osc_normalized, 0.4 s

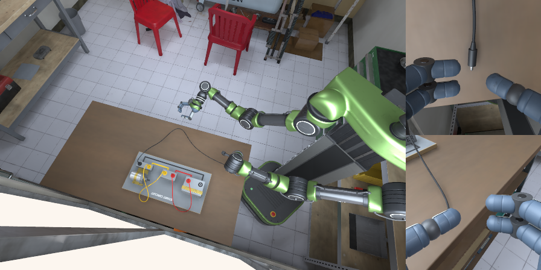R 428 -786 954, 89 -24 -39, -23 -97 8, 24, tips 0 -21 129, 12 20 131, -12 20 131. L 369 -327 926, 0 0 -100, -93 -37 0, 24, tips 0 21 129, 12 -20 131, -12 -20 131. Base. Camera 760 -185 2095, -29 -31 -91, -79 61 4

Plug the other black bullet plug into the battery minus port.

[0.000, 0.000, 0.000, 0.000, 0.000, 0.000, 0.62, 0.000, 0.000, 0.000, 0.000, 0.000, 0.000, 0.000, 0.000, 0.000, 0.004, 0.002, -0.338, 0.005, -0.002, 0.020, 0.62, 0.000, 0.000, 0.000, 0.000, 0.000, 0.000, 0.000, 0.000, 0.000, 0.000, 0.000, 0.000]
